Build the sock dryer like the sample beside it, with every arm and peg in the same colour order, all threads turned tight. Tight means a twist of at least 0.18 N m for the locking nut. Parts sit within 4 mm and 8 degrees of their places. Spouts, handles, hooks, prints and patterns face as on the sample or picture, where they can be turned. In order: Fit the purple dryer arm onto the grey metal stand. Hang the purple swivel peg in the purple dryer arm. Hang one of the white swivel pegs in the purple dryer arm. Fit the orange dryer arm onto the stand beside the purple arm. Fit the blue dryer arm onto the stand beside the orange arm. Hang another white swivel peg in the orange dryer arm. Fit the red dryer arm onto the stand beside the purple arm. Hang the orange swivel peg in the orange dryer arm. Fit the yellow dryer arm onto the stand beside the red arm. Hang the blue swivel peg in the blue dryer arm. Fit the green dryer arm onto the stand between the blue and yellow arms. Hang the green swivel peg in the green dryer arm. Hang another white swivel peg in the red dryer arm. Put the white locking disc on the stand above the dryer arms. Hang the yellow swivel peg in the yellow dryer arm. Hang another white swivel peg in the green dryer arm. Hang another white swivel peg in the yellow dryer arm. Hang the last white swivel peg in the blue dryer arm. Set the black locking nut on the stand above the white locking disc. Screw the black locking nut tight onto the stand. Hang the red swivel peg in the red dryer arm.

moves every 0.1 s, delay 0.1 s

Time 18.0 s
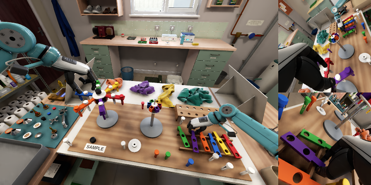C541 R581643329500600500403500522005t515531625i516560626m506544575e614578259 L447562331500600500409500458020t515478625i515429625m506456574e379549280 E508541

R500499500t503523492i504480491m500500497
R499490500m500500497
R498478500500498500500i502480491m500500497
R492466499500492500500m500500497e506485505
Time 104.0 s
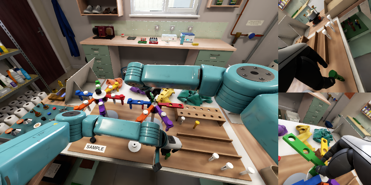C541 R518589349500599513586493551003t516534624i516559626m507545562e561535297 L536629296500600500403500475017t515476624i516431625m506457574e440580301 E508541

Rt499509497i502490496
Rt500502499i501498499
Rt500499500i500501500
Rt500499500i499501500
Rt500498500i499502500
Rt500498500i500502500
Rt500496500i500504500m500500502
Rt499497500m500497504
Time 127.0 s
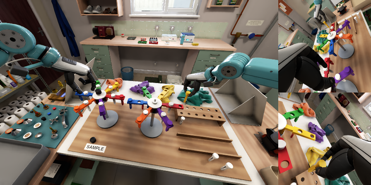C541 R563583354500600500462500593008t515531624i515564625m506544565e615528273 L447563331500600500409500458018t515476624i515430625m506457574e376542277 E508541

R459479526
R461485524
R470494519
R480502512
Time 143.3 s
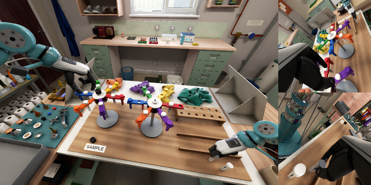C541 R593635294500600500400500501009t515529624i515564625m506544573e633552238 L447563331500600500409500458018t515476624i515430625m506457574e377542277 E508541

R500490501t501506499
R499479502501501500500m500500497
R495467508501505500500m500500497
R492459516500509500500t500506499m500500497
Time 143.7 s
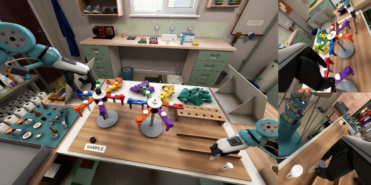C541 R593630295500600500400500502009t515529624i515563625m506544570e634550237 L447563331500600500409500458018t515476624i515430625m506457574e377542277 E508541

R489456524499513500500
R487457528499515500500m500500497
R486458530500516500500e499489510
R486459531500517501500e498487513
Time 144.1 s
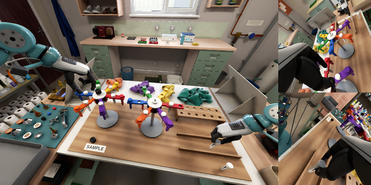C541 R588612304500600500402500519009t515530624i515563625m506544567e634546237 L447563331500600500409500458018t515476624i515430625m506457574e377542277 E508541

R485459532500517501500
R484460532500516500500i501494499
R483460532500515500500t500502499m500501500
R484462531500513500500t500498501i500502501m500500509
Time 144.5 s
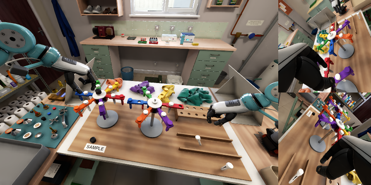C541 R582595317500600500410500543001t515535623i516558624m506544565e633542245 L447563331500600500409500458018t515476624i515430625m506457574e377542277 E508541

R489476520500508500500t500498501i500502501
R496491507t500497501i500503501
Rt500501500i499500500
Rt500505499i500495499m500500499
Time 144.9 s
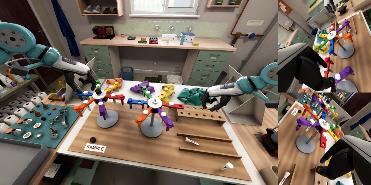C541 R577584326500600499416501554003t515533624i516559625m506544574e630539251 L447563331500600500409500458018t515476624i515430625m506457574e377542277 E508541

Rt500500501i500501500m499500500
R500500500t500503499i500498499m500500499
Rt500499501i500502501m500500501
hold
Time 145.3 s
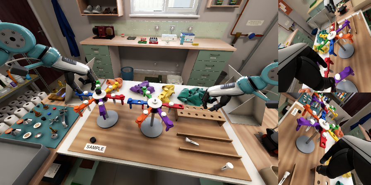C541 R578584326500600500415500553000t515535624i516557625m506544574e630539251 L447563331500600500409500458018t515476624i515430625m506457574e377542277 E508541

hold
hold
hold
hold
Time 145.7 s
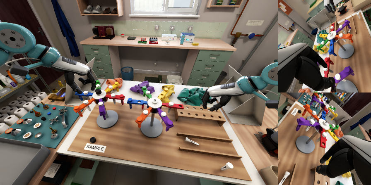C541 R578584326500600500415500553001t515535625i516559626m506544574e630539251 L447563331500600500409500458018t515476624i515430625m506457574e377542277 E508541

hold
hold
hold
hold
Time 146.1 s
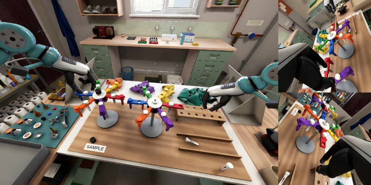C541 R578584326500600500415500553001t515535625i516559626m506544574e630539251 L447563331500600500409500458018t515476624i515430625m506457574e377542277 E508541

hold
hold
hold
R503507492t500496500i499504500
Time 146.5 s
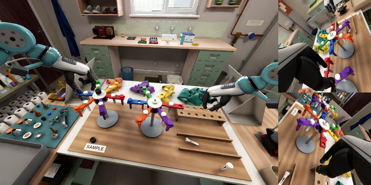C541 R578584326500600500415500553001t515535625i516559626m506544574e630539251 L447563331500600500409500458018t515476624i515430625m506457574e377542277 E508541

R508515482t500490500i499510500
R513523472500499500500t500490500i499510500
R517528465500498500500
R520531463500497500500
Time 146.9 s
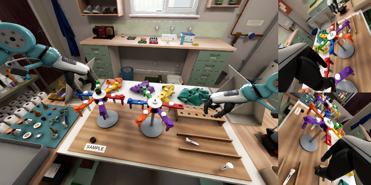C541 R581590319500600500415500553013t515527625i515567626m506544575e633540244 L447563331500600500409500458018t515476624i515430625m506457574e377542277 E508541

R521531463500496500500
R523532464500495500500
R524533465500495500500
R524534466500495500500
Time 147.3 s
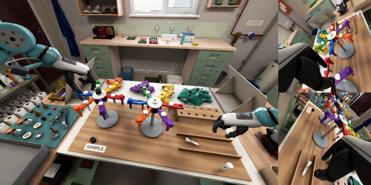C541 R590603303500600500412500548017t515524625i515569626m506544575e636542228 L447563331500600500409500458018t515476624i515430625m506457574e377542277 E508541

R523535467499496500500
R522536471499497500500
R519537475500498500500
R512532483500498500500
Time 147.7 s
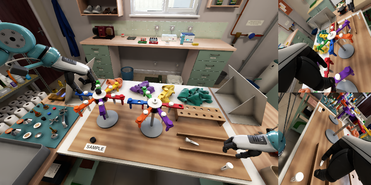C541 R600618290500600500410500543017t515524625i515569626m506544575e636542218 L447563331500600500409500458018t515476624i515430625m506457574e377542277 E508541

R506524491
R502513497
R501505499
hold
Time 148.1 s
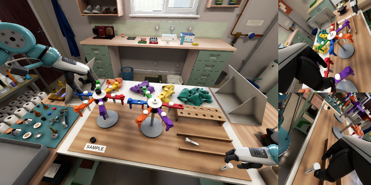C541 R603629284500600500409500541017t515524625i515569626m506544575e636543218 L447563331500600500409500458018t515476624i515430625m506457574e377542277 E508541

hold
R500505500
R499511501
R500513500
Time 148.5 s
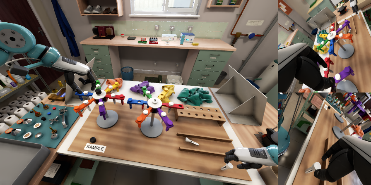C541 R603630284500600500409500541017t515524625i515569626m506544575e636543219 L447563331500600500409500458018t515476624i515430625m506457574e377542277 E508541

R500511500
R500507500
R500504500
hold
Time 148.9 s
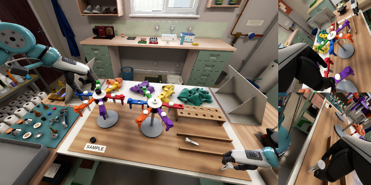C541 R603634285500600500409500541017t515524625i515569626m506544575e636545221 L447563331500600500409500458018t515476624i515430625m506457574e377542277 E508541

hold
Rt500505500i500496500
Rt500507500i500493500
Rt500507500
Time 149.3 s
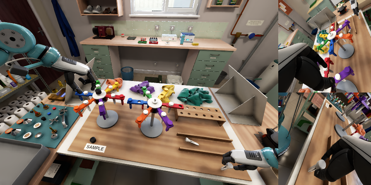C541 R603635284500600500409500541014t515526625i515567626m506544575e636545221 L447563331500600500409500458018t515476624i515430625m506457574e377542277 E508541

Rt500506500i501493500
Rt500503499i500496499m500500499
Rt500507498i501492498m500500497
R500499501
R499490502t500509498i501491498m500500497
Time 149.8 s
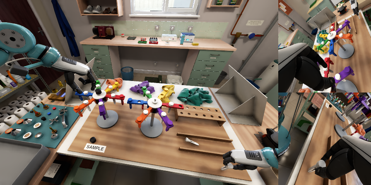C541 R603635284500600500409500541009t515530625i515563626m506544573e636545221 L447563331500600500409500458018t515476624i515430625m506457574e377542277 E508541

R496480507500501500500m500500497
R490474520500503500500
R483472533500505500500t501509498m500500497
R479473542500506500500
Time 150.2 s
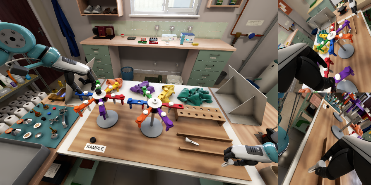C541 R601628289500600500410500543008t515530625i515562626m506544570e636544221 L447563331500600500409500458018t515476624i515430625m506457574e377542277 E508541

R478473545500506500500m500500497e498501531
R479474545500507500500e496499536
R481474546500507500500
R482475547500508500500
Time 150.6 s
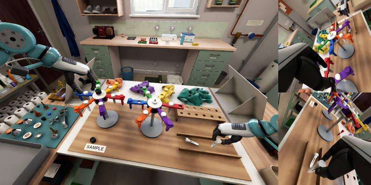C541 R592616307500600500414500551008t515530625i515562626m507544567e635545233 L447563331500600500409500458018t515476624i515430625m506457574e377542277 E508541

R483475548501509500500
R483474547501510500500
R482473546500511500500
R477472541500511500500
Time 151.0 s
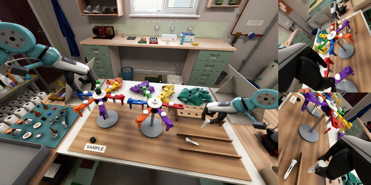C541 R585605327500600500421500562008t515530625i515562626m507544566e631544249 L447563331500600500409500458018t515476624i515430625m506457574e377542277 E508541

R470471536501509500500e483486533
R463470529501507500500e481483532
R459471525500506500500e479485531
R456472522500505500500e476485531
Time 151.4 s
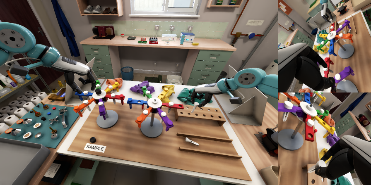C541 R572593343500600499430500572008t515530625i515562626m507544566e623539264 L447563331500600500409500458018t515476624i515430625m506457574e377542277 E508541

R455473520501504500500e475483528
R454473518501503500500
R453475517500503500500
R454478517
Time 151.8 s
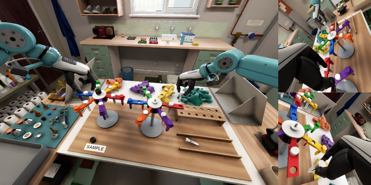C541 R553581352500600500435500576008t515530625i515562626m507544566e612532276 L447563331500600500409500458018t515476624i515430625m506457574e377542277 E508541

R458482516500502501500
R468492511
R479501507501501500500
R489503503
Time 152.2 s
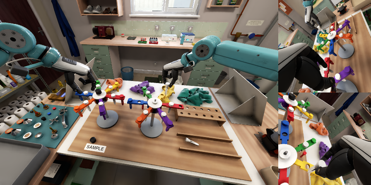C541 R536574358499600499437501578008t515530625i515562626m507544566e599529286 L447563331500600500409500458018t515476624i515430625m506457574e377542277 E508541

hold
hold
hold
hold
R501502501500500501500
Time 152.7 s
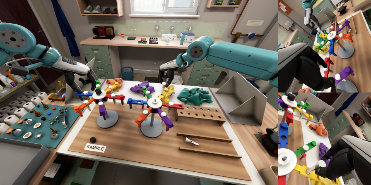C541 R533575359500600500438500578008t515530625i515562626m507544566e597529287 L447563331500600500409500458018t515476624i515430625m506457574e377542277 E508541

R502503501500500502500
R502506500e502499499
R500509499e501502500
R500513500e501505500
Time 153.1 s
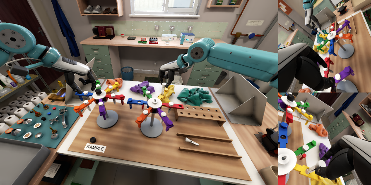C541 R533576359498600500438499578008t515530625i515562626m507544566e598529287 L447563331500600500409500458018t515476624i515430625m506457574e377542277 E508541

R500517500
R500520500
R500520499
R500516499
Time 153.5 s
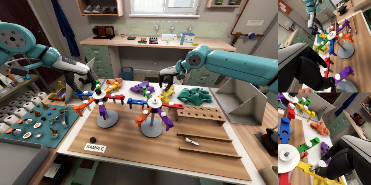C541 R533583359498600500438499578008t515530625i515562626m507544566e598532287 L447563331500600500409500458018t515476624i515430625m506457574e377542277 E508541

R500512500
R500509500
R500508500
R500507500
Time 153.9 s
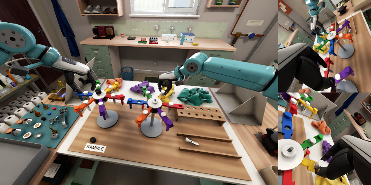C541 R533589359498600500438499578008t515530625i515562626m507544566e598535287 L447563331500600500409500458018t515476624i515430625m506457574e377542277 E508541

R500505500t501507498i501494498m500500499
Rt500502500i500498500
R500501500t500499500i500501500m500500501
Rt500499500i500501500m500500501
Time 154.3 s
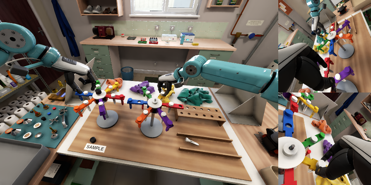C541 R533591358498600500438499578009t515530625i515563626m507544566e598536287 L447563331500600500409500458018t515476624i515430625m506457574e377542277 E508541

Rt500498500i500501500
Rt500498500i500502500
Rt500495499i500506499m500500501
Rt500495499i500506499m500499503
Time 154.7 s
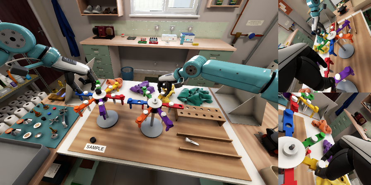C541 R533591359498600500438499578012t515528625i515565627m507544567e598536287 L447563331500600500409500458018t515476624i515430625m506457574e377542277 E508541

Rm500499505
Rt500499500i500501500m500500505
R500498500m500499503
R500490500m500500502
